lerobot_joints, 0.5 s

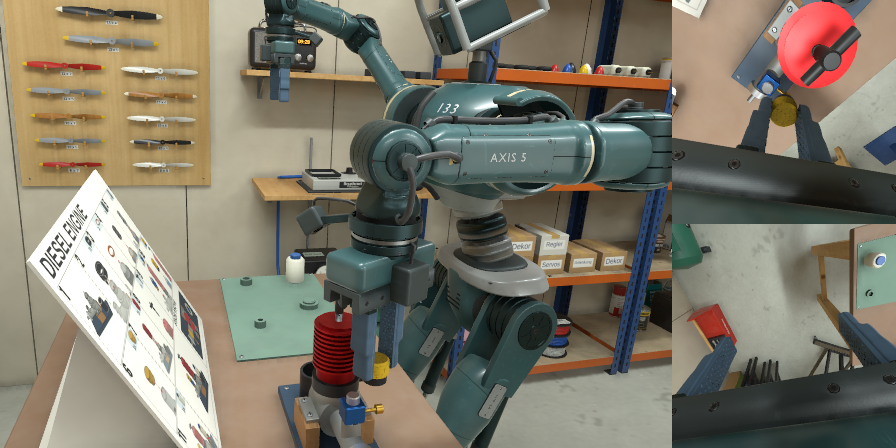R joints -18 136 41 99 135 -95 35, 387 -278 368, 0 0 -100, 0 100 0, 110. L joints 112 75 -114 76 96 -89 117, 440 546 134, -1 0 -100, -89 -46 1, 26. Torso joints 428. Base. Camera 630 991 403, -29 -92 -26, -96 29 5
{"right_j1.pos": -17.9, "right_j2.pos": 135.6, "right_j3.pos": 40.8, "right_j4.pos": 99.0, "right_j5.pos": 135.0, "right_j6.pos": -95.3, "right_j7.pos": 35.0, "right_grip.pos": 100, "left_j1.pos": 112.0, "left_j2.pos": 75.5, "left_j3.pos": -114.0, "left_j4.pos": 76.3, "left_j5.pos": 96.1, "left_j6.pos": -89.2, "left_j7.pos": 117.0, "left_grip.pos": 24, "t1.pos": 427.7, "forward.pos": 0.0, "left.pos": 0.0, "turn_left.pos": 0.0}

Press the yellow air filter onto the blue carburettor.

{"right_j1.pos": -17.9, "right_j2.pos": 135.6, "right_j3.pos": 40.7, "right_j4.pos": 99.2, "right_j5.pos": 134.9, "right_j6.pos": -95.1, "right_j7.pos": 35.1, "right_grip.pos": 100, "left_j1.pos": 107.7, "left_j2.pos": 71.3, "left_j3.pos": -112.7, "left_j4.pos": 70.4, "left_j5.pos": 97.4, "left_j6.pos": -86.6, "left_j7.pos": 116.4, "left_grip.pos": 0, "t1.pos": 429.3, "forward.pos": -0.1, "left.pos": 0.0, "turn_left.pos": 0.0}
